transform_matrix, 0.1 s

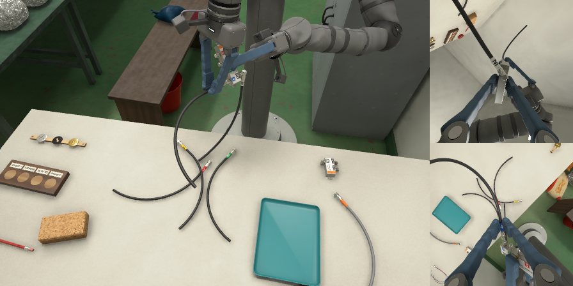R 689 -97 270, 17 -15 -97, -65 -76 0, 6. L 616 -66 280, 75 -65 13, 42 62 67, 16. Camera 1228 13 753, -61 -13 -78, -16 99 -4
right matrix: 0.738 -0.653 0.172 0.689 -0.636 -0.758 -0.145 -0.097 0.225 -0.003 -0.974 0.270; gripper: 0.006
left matrix: 0.511 0.420 0.750 0.616 0.447 0.616 -0.649 -0.066 -0.735 0.667 0.127 0.280; gripper: 0.016

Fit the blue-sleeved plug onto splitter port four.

right matrix: 0.738 -0.653 0.171 0.687 -0.637 -0.757 -0.144 -0.095 0.224 -0.003 -0.975 0.270; gripper: 0.003
left matrix: 0.511 0.420 0.750 0.616 0.447 0.616 -0.649 -0.066 -0.734 0.667 0.127 0.280; gripper: 0.000
